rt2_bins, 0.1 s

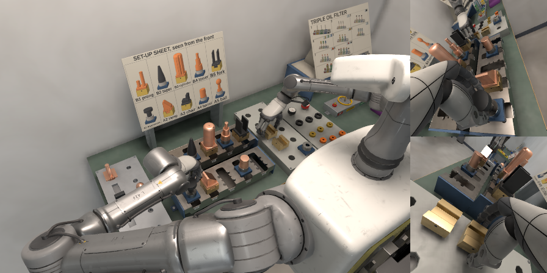R 596 -309 47, 0 0 -100, 0 100 0, 62, tips 12 12 134, 25 90 136, 7 90 135, -11 43 72. L 477 152 116, -1 0 -100, -42 91 0, 39, tips 14 -22 134, 26 -77 135, 6 -77 135, -11 -47 60. Base. Camera -81 415 975, 61 -35 -71, -50 -86 0

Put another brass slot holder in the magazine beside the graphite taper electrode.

0 128 128 128 128 128 128 104 128 128 128 128 128 128 128 128 128 128 128 128 128 128 126 128 128 128 197 128 128 128 128 128 128 128 128 128 128 128 128 128 128 128
